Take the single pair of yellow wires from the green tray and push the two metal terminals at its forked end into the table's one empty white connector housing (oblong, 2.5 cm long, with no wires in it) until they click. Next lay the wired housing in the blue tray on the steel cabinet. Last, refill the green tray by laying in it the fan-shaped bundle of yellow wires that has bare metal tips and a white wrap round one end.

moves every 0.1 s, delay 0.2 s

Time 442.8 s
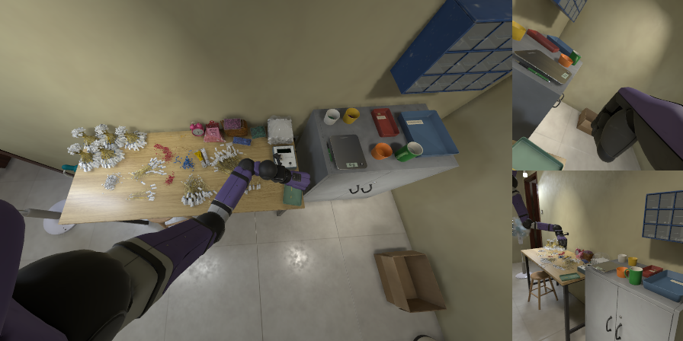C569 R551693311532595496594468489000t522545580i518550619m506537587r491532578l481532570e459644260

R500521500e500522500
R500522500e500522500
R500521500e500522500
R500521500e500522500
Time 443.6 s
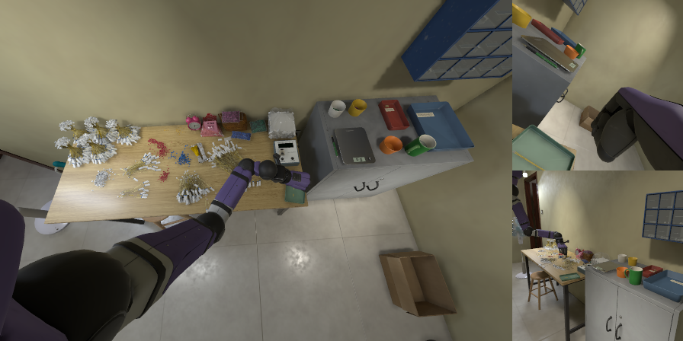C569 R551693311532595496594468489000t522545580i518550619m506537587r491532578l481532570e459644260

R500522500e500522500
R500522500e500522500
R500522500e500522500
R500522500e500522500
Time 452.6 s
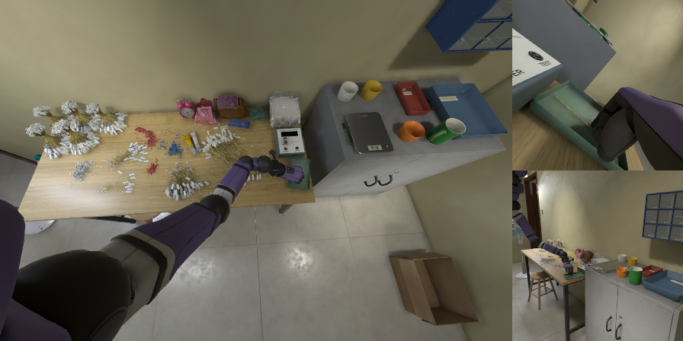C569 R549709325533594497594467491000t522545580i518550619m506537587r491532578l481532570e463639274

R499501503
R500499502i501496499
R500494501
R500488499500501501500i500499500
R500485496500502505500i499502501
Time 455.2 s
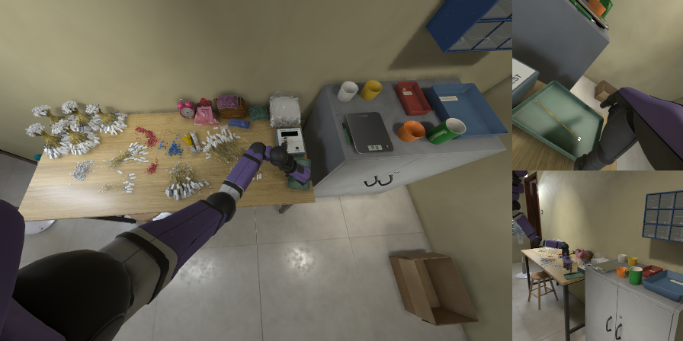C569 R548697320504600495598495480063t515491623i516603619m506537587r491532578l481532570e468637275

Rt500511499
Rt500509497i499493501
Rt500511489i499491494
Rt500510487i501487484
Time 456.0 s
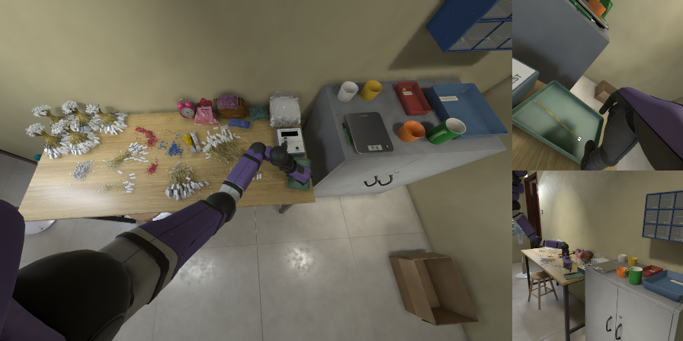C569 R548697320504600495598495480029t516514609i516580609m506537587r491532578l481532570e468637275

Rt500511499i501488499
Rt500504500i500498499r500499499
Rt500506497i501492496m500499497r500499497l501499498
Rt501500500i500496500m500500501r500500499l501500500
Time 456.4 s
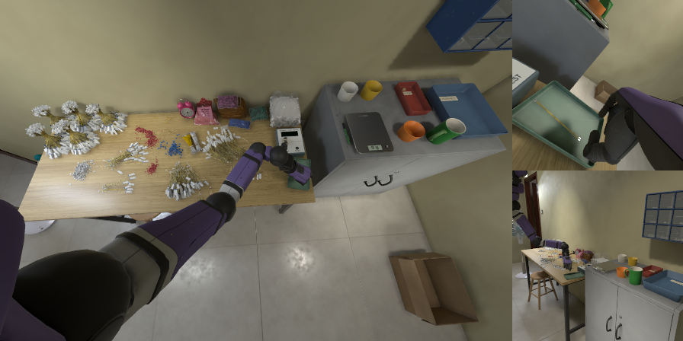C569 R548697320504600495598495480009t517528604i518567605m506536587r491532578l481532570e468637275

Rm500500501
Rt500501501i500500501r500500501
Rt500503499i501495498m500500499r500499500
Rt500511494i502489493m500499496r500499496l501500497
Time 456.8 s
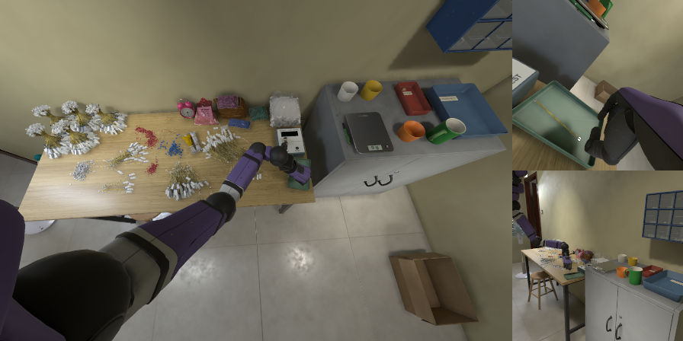C569 R548697320504600495598495480003t518531604i518562605m507536586r491531577l482532570e468637275

Rt500501500i500501500m500500501r499500500l500500501
Rr500500501
hold
hold
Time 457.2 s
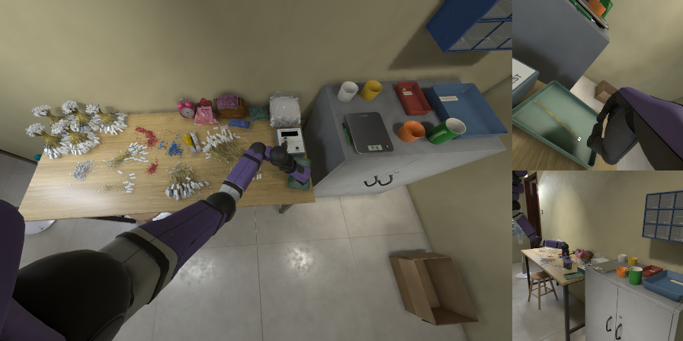C569 R548697320504600495598495480000t518538601i520555601m507535585r491531576l482532568e468637275

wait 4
Rt503501501i499503501m500501501
Rt522511503i498522509m499507513r499503507l500501502
Rt540528497i501552506m496547535r497521528l497506513
Rt542543484i503565492m496590524r493571537l487538531
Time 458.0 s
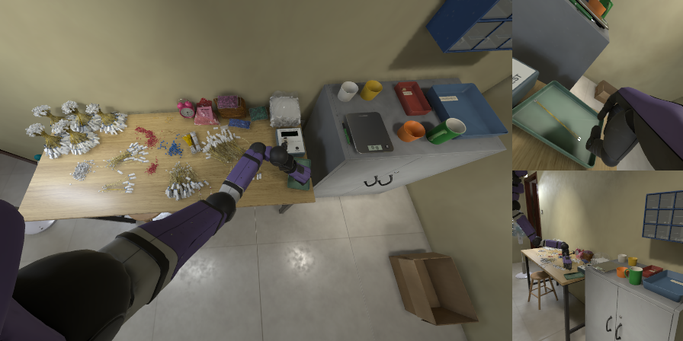C569 R548697320504600495598495480000t519534604i518562604m507536587r492531578l482532570e468637275

Rt523551472i509553480m500598494r493596512l481568522
Rt500544471i508523487m502565476r495583485l483573498
Ri505508492l488547483
Rt494509493i501499501m500506494
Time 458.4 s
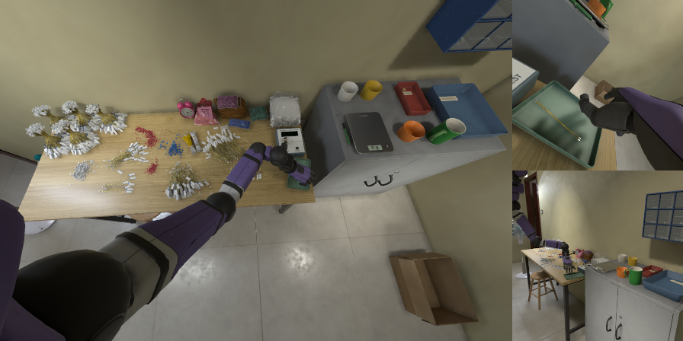C569 R548697320504600495598495480034t568576592i521630602m503622618r485597618l471569602e468637275

Rt497494506i494480516m499485511r500499501l498504496
Rt493479513i491448527m499439523r501460521l502484511
Rt482466512i493426519m501407504r505414511l509449515
Rt471458502i498440506m503415477r507407482l517430497
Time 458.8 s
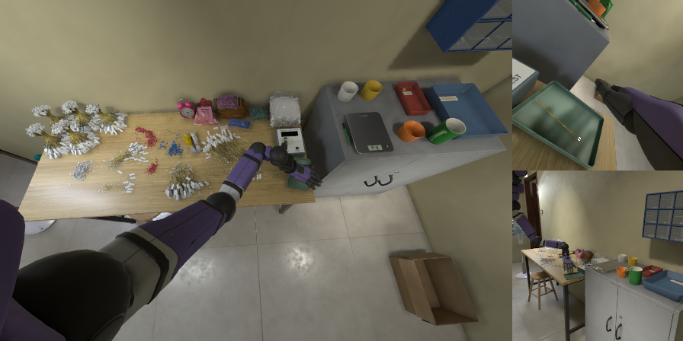C569 R548697320504600495598495480022t560600576i524631602m504643603r483638597l459615586e468637275

Rt472465494i500468498r507437462l517439475
Rt481477496i501489498l518472474
Rt491490496i500496499m501494492r501493487l508491484
Rt498497499i500499500m500496493r500498494l503497493
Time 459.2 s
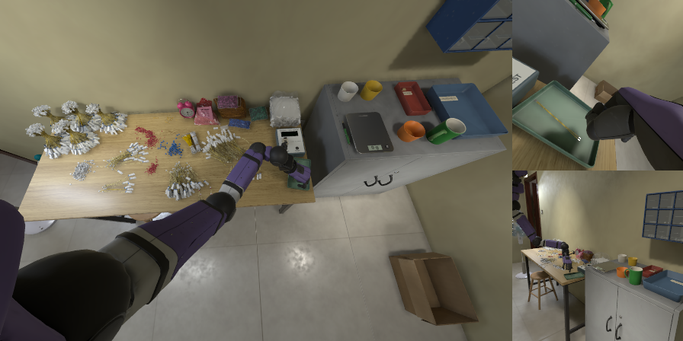C569 R548697320504600495598495480000t532557585i517557621m506543598r490538593l473542589e468637275

R499503502500499497500t498498497i500496499r500499498l502498496
R496508507500497492500r500500498
R492512510499496488500
R491514513500495486500m500500499l500500499
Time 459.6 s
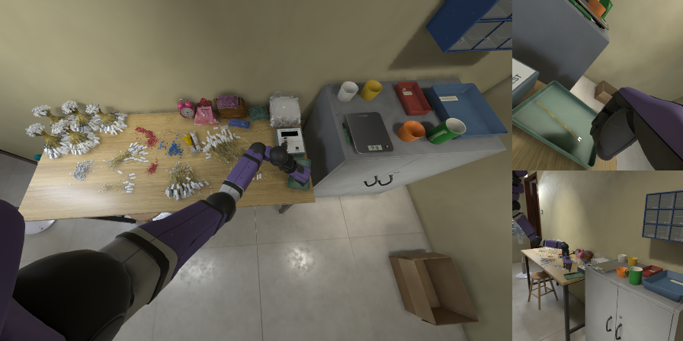C569 R548697320505600495598494481000t523546581i517553620m506536588r491531579l480533572e468637275

R492514513500495486500t499500500i500499500
R492514512500495486500
R493514510501496489500
R496515506
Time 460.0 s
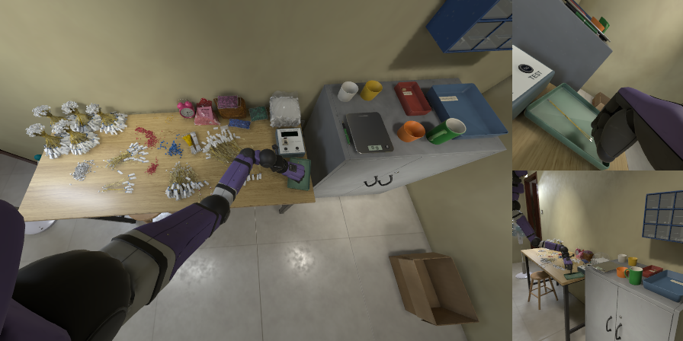C569 R546703325523597495596477487000t522545580i518550619m506536587r491531578l480532571e463639273

R499513500
R501508500500499500500
R500505500
hold
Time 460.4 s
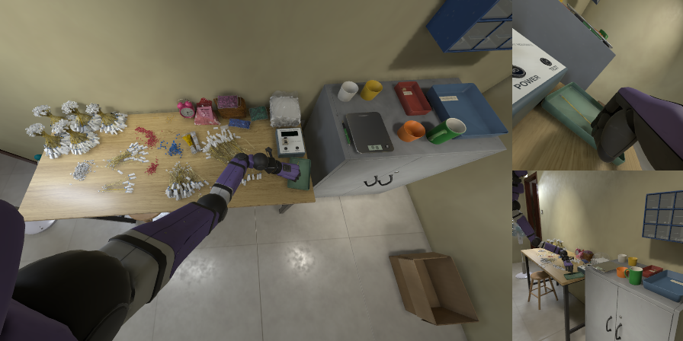C569 R544708327532595496594467490000t521545580i518550619m506536587r491531578l480532570e461639275

hold
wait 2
R502500500
R503500499
R505500499
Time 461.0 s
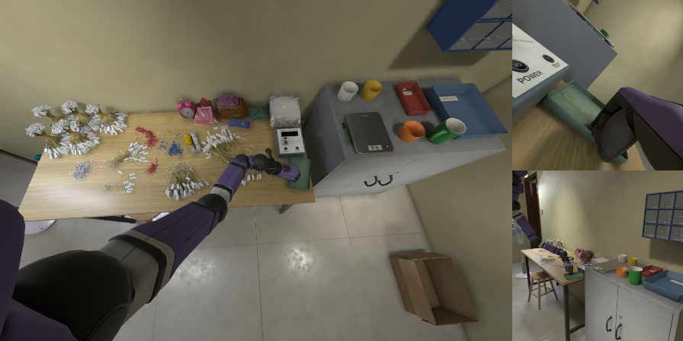C569 R544709327532595497594467491000t521545580i518550619m506536587r491531578l480532570e461639274

R505501499
R506500499
R505500499
R506501498
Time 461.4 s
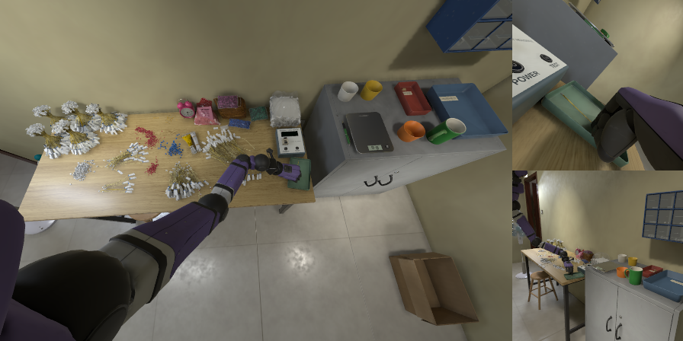C569 R546709327532595497594468491000t521545580i518549619m506536587r491531578l480532570e462638275

R505500499
R505500499
R505500499
hold
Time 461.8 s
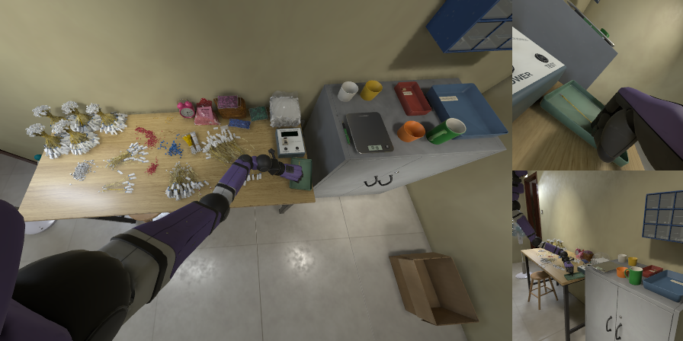C569 R548709327532595497594468491000t521545580i518549619m506536587r491531578l480532570e463638275

hold
hold
R500499500
R501498500
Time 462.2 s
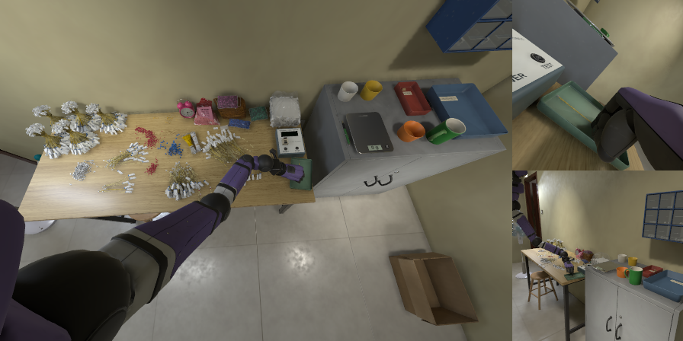C569 R549709326532595497594468491000t521545580i518550619m506536587r491531578l480532570e464638275

R502499500
R504500500
R506500500
R506499500
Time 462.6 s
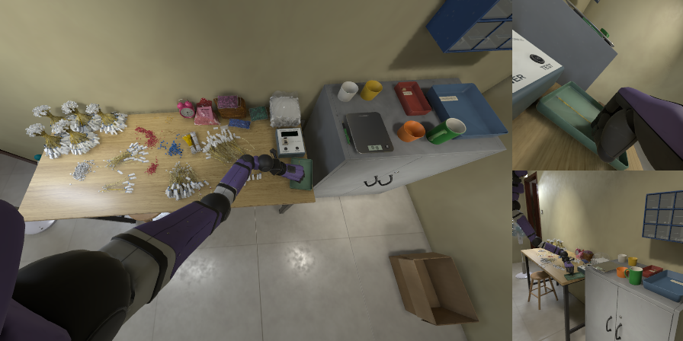C569 R550709326532595497594468491000t521545580i518550619m506536587r491531578l480532570e464638275

R505500500
R505500500
R505500500
R505499500
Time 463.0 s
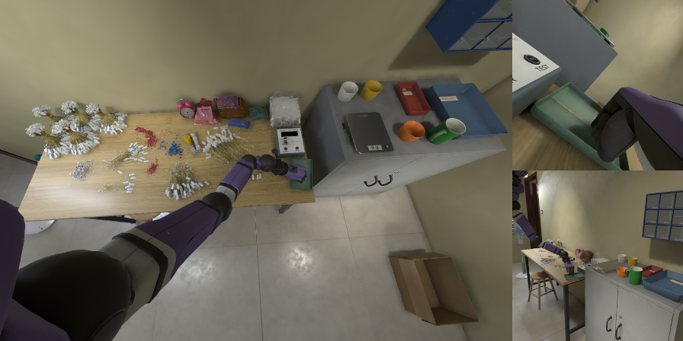C569 R552709326532595497594468491000t521545580i518550619m506536587r491531578l480532570e465637276

R503500500
hold
hold
hold
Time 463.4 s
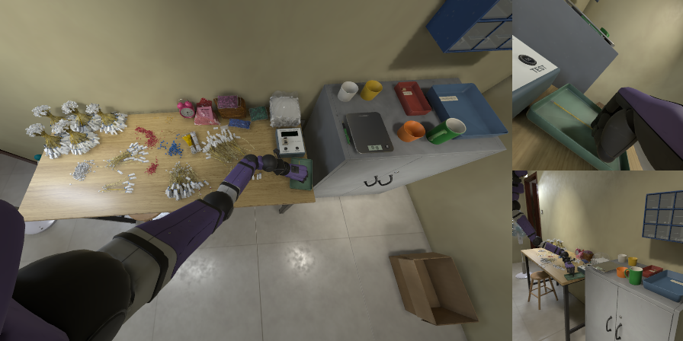C569 R554709326532595497594468491000t521545580i518550619m506536587r491531578l480532570e466637276

R500498500
R500495500
R500490500
R500486499
R501486495500499505500
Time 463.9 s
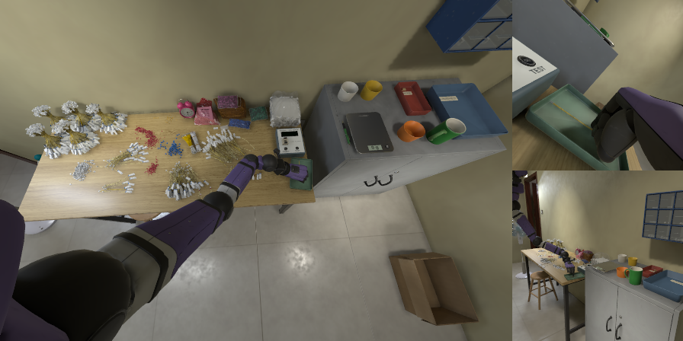C569 R554708326532595497594468491000t521545580i518550619m506536587r491531578l480532570e466637276

R502489489500498510500
R503490485499497513500
R503490486499496513500
R502490487500496513500
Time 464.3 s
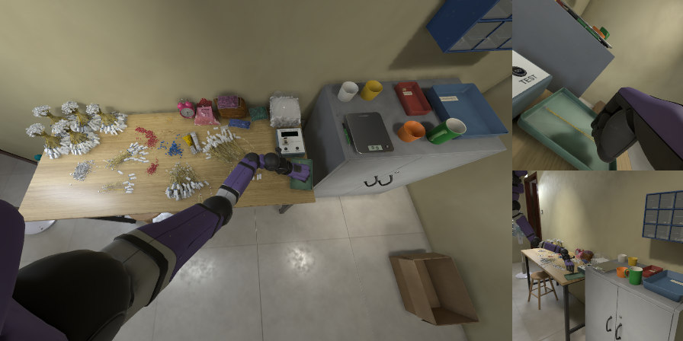C569 R554703324526596497596474492000t521545580i518550619m506536587r491531578l480532570e466639272

R502491487500496513500
R501494491500497509500
hold
hold
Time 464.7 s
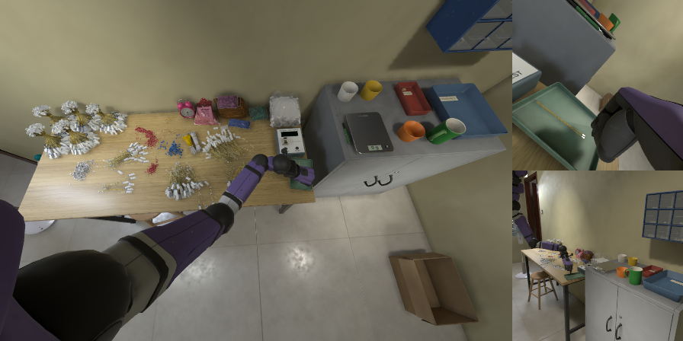C569 R554699319508600497600492497000t521545580i518550619m506536587r491531578l480532570e467641267

hold
hold
hold
hold
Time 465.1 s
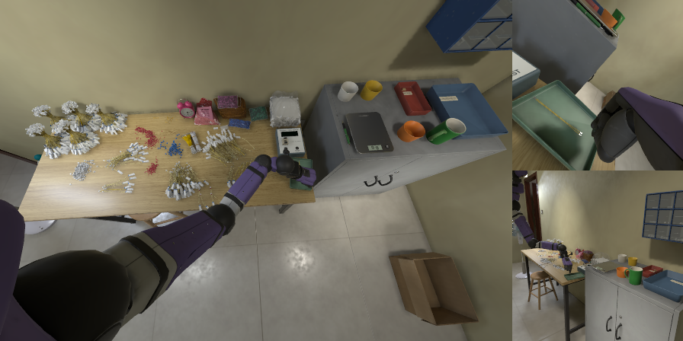C569 R554699318505600498600495499000t521545580i518550619m506536587r491531578l480532570e468641266

Rt499500506i499508502
Rt497491525i497525504
Rt495466540i498542502
Rt494449533i499543497l501500500
Rt497457516
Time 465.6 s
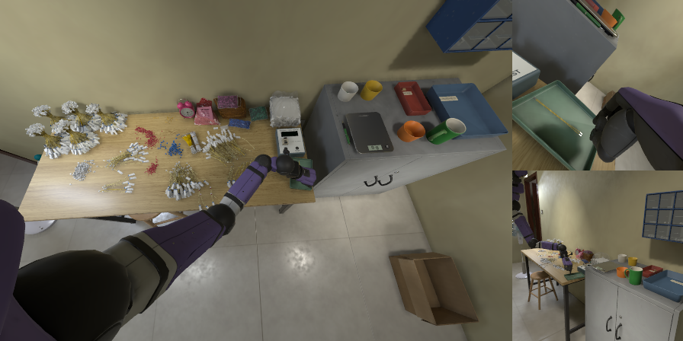C569 R554699318505600498600495499000t520542597i516567623m506536587r491531578l480532570e468641266

Rt499475502
Rt499490500l501500500
Rt499496500
Rt500505500i500496501
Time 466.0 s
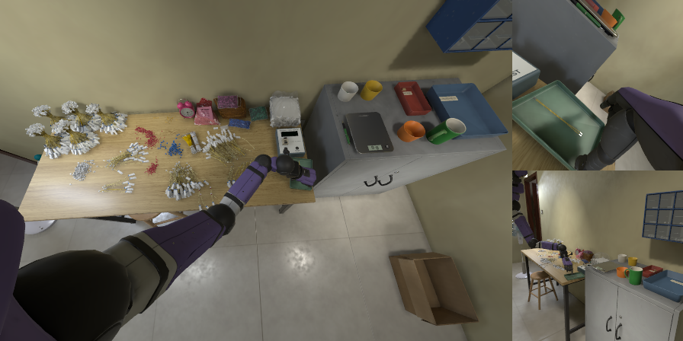C569 R554699318505600498600495499062t515493622i515602619m506536587r491531578l481532570e468641266

Rt500512500i500489503
Ri500491503
Rt500508498i500493501
Rt500509492i499492496
Rt500510487i501487483
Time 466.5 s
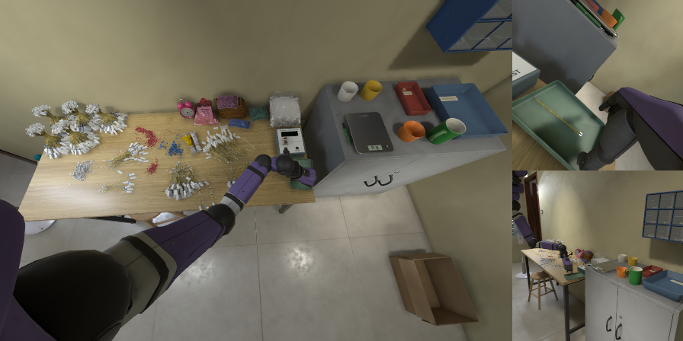C569 R554699318505600498600495499050t515500622i515594621m506536587r491531578l481532570e468641266

Rt501510487i501488484
Rt502512490i502491489
Rt502512494i502490497
Rt501511496i501490499
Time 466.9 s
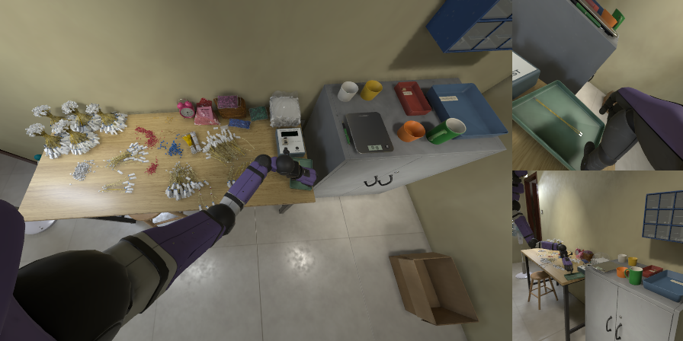C569 R554699318505600498600495499030t515513610i516580609m506536587r491531578l481532570e468641266

Rt500511498i501488499
Rt500510499i500495499
Ri501495499
Rt500498500
